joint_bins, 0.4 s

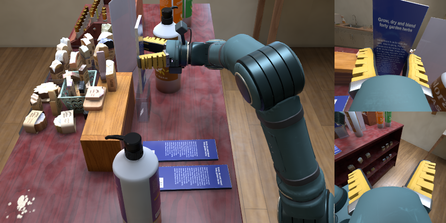R joints -33 -26 -14 130 34 28 104, 384 -93 244, 59 73 -35, 81 -56 19, 87. L joints -8 -1 -37 114 -117 81 -58, 339 630 215, -15 99 0, 99 15 0, 63. Torso joints 176. Camera -420 376 700, 73 18 -66, 23 -97 -2

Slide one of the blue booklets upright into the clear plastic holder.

128 128 128 128 128 128 128 254 136 144 122 138 131 121 156 157 128
